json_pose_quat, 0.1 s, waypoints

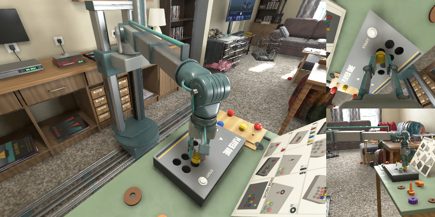R 853 -355 112, 0 0 -100, -81 -59 0, 24. Base. Camera 1004 -672 513, -57 60 -57, 72 69 1
{"arm": {"position": [0.853, -0.355, 0.112], "rotation": [0.000, -0.892, 0.451, 0.000], "gripper": 0.024}, "base": [0.000, 0.000, 0.000]}

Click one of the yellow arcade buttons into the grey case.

{"arm": {"position": [0.853, -0.355, 0.085], "gripper": 0.012}, "base": [0.000, 0.001, 0.000]}
